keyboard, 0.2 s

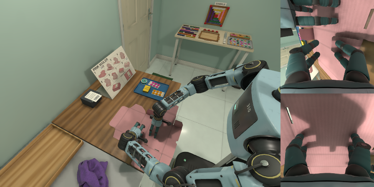R 117 862 488, 0 100 1, -45 1 -89, 112, tips 19 -67 131, 19 67 130, -19 67 131, -19 -67 131. L 2 821 447, 34 67 66, -30 74 -59, 39, tips 18 27 131, 19 -28 131, -19 -28 131, -19 28 131. Base. Camera 1636, 0 72 69, 100 0 0

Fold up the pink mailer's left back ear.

R> x10 index 0 -1 1 middle 0 -1 1 L> d1 f4 w3 thumb 1 1 1
